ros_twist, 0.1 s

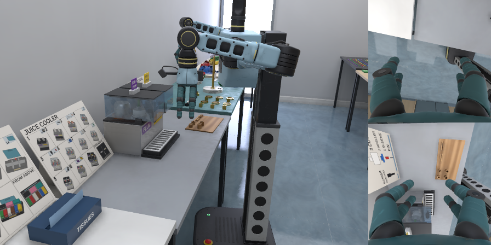R 314 -415 385, 1 1 -100, -98 20 -1, 59, tips 19 -38 131, 19 38 131, -19 38 131, -19 -38 131. L 235 527 377, 0 0 -100, 0 -100 0, 112, tips 19 66 131, 19 -66 131, -19 -66 131, -19 66 131. Base. Camera 169 1524 677, 7 -94 -33, -100 -8 2

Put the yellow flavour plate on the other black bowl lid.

right_twist: {linear: {x: -0.140, y: -0.223, z: -0.013}, angular: {x: 0.00, y: 0.00, z: 0.00}}
right_gripper: {position: 0.059}
right_thumb: {thumb_x: 0.000, thumb_y: 0.000, thumb_z: 0.000}
right_index: {index_x: 0.000, index_y: 0.000, index_z: 0.000}
right_middle: {middle_x: 0.000, middle_y: 0.000, middle_z: 0.000}
right_ring: {ring_x: 0.000, ring_y: 0.000, ring_z: 0.000}
left_twist: {linear: {x: 0.000, y: 0.000, z: 0.000}, angular: {x: 0.00, y: 0.00, z: 0.00}}
left_gripper: {position: 0.112}
left_thumb: {thumb_x: 0.000, thumb_y: 0.000, thumb_z: 0.000}
left_index: {index_x: 0.000, index_y: 0.000, index_z: 0.000}
left_middle: {middle_x: 0.000, middle_y: 0.000, middle_z: 0.000}
left_ring: {ring_x: 0.000, ring_y: 0.000, ring_z: 0.000}
cmd_vel: {linear: {x: 0.000, y: 0.000}, angular: {z: 0.00}}
